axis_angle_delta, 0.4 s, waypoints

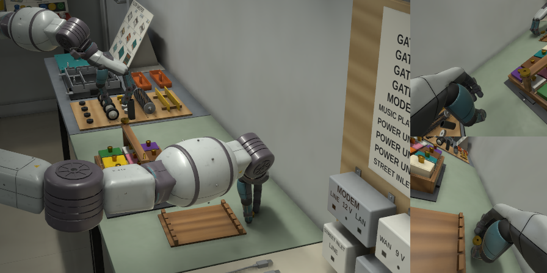R 918 -298 871, 0 0 -100, 53 85 0, 33, tips 22 32 153, 33 85 155, 9 85 155. L 683 286 1025, 1 0 -100, -99 12 -1, 32, tips 21 -32 153, 34 -84 155, 9 -84 155. Base. Camera 363 -1605 1708, 29 87 -40, 95 -32 -2

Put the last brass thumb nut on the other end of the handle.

right position: 0.0 0.0 0.0; rotation: 0.00 0.00 -1.00 0.5; gripper: 1.9; thumb: 0.0 0.8 0.0; index: 0.0 -0.6 0.0; middle: 0.0 -0.8 0.0
left position: 0.0 0.0 0.0; rotation: 0.34 0.20 0.92 0.6; thumb: 0.0 -0.1 0.0; index: 0.0 0.0 0.0; middle: 0.0 -0.1 0.0
base: 0.0 0.0 0.0
